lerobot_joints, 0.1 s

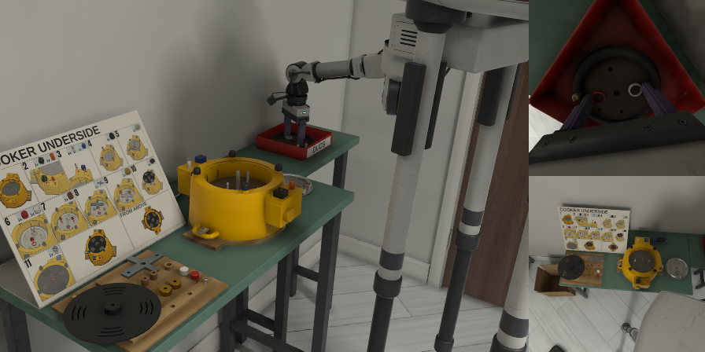R joints 56 89 -105 71 -86 75 -59, 819 -228 792, 1 0 -100, 96 -29 1, 87. Torso joints 642. Base. Camera -461 1044 1447, 68 -61 -41, -65 -76 4
{"j1.pos": 56.2, "j2.pos": 88.6, "j3.pos": -104.9, "j4.pos": 70.7, "j5.pos": -86.5, "j6.pos": 74.7, "j7.pos": -59.0, "grip.pos": 79, "t1.pos": 641.9, "forward.pos": 0.0, "left.pos": 0.0, "turn_left.pos": 0.0}

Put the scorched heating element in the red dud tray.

{"j1.pos": 55.9, "j2.pos": 88.1, "j3.pos": -105.2, "j4.pos": 70.3, "j5.pos": -86.7, "j6.pos": 74.2, "j7.pos": -59.6, "grip.pos": 70, "t1.pos": 642.0, "forward.pos": -0.1, "left.pos": -0.2, "turn_left.pos": 0.0}
